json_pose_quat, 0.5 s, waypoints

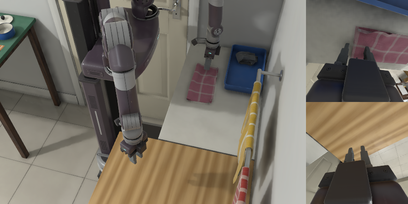R 212 -501 952, 0 -1 -100, -41 -91 0, 24. L 377 200 829, -7 -7 -100, 1 -100 7, 47. Base. Camera 504 -1157 2070, -20 63 -75, 96 26 -4
{"right": {"position": [0.212, -0.501, 0.952], "rotation": [0.003, 0.978, -0.211, 0.002], "gripper": 0.024}, "left": {"position": [0.377, 0.200, 0.829], "rotation": [0.034, 0.999, 0.004, -0.035], "gripper": 0.047}, "base": [0.000, 0.000, 0.000]}

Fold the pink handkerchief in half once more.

{"right": {"position": [0.211, -0.501, 0.952]}, "left": {"position": [0.375, 0.194, 0.811], "rotation": [0.034, 0.999, 0.004, -0.031], "gripper": 0.039}}
